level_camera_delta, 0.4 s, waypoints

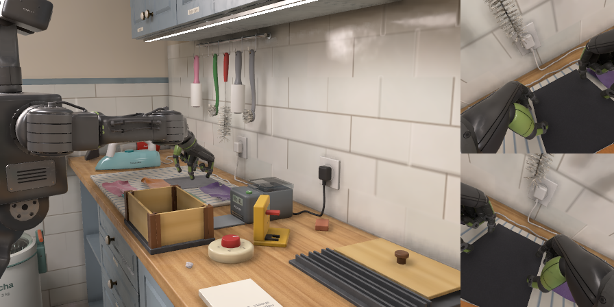R -111 353 1585, -10 97 22, 90 0 43, 27, tips 15 18 125, 15 76 125, 6 44 74, -10 41 66, -21 39 59. L -171 353 1712, 9 97 -22, -91 -1 -42, 27, tips 15 -18 124, 15 -76 125, 6 -44 75, -10 -40 66, -21 -39 59. Base. Camera 406, 0 17 99, 100 1 0

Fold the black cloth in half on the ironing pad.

R503523501500500500501t500500500i500500500r500500500l500500500 L504522502500500500501t500500500i500500500m500500500r500500500l500500500 B500500500
